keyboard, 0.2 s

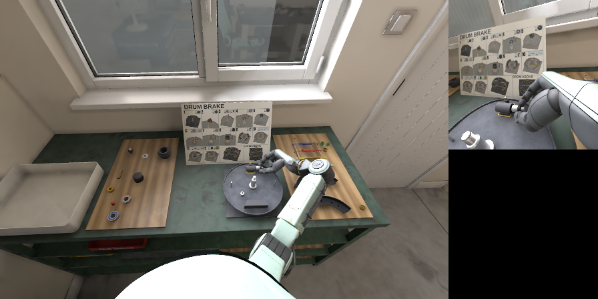R 174 710 533, -70 72 2, 2 -1 100, 7, tips 23 38 148, 24 74 149, 8 54 76, -14 52 68. Base. Head -14 48. Camera 778, 0 74 67, 100 0 0

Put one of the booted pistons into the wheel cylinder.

> a1 s1 q1 x7
